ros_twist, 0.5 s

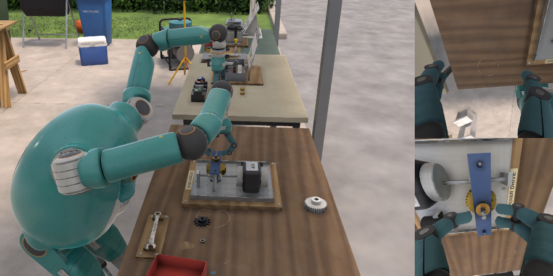R 407 157 124, -7 -1 -100, -99 -14 7, 35, tips 0 -27 130, 12 25 131, -12 25 131. L 349 499 237, 0 0 -100, 0 -100 0, 126, tips 0 75 145, 12 -74 147, -12 -74 147. Base. Camera 651 -1141 829, -19 88 -44, 98 21 0

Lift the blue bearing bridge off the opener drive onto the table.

right_twist: {linear: {x: 0.000, y: 0.000, z: -0.042}, angular: {x: 0.01, y: -0.01, z: 0.00}}
right_gripper: {position: 0.035}
right_thumb: {thumb_x: 0.000, thumb_y: 0.000, thumb_z: 0.000}
right_index: {index_x: 0.000, index_y: 0.000, index_z: 0.000}
right_middle: {middle_x: 0.000, middle_y: 0.000, middle_z: 0.000}
left_twist: {linear: {x: 0.000, y: 0.000, z: 0.000}, angular: {x: 0.00, y: 0.00, z: 0.00}}
left_gripper: {position: 0.126}
left_thumb: {thumb_x: 0.000, thumb_y: 0.000, thumb_z: 0.000}
left_index: {index_x: 0.000, index_y: 0.000, index_z: 0.000}
left_middle: {middle_x: 0.000, middle_y: 0.000, middle_z: 0.000}
cmd_vel: {linear: {x: 0.000, y: 0.000}, angular: {z: 0.000}}
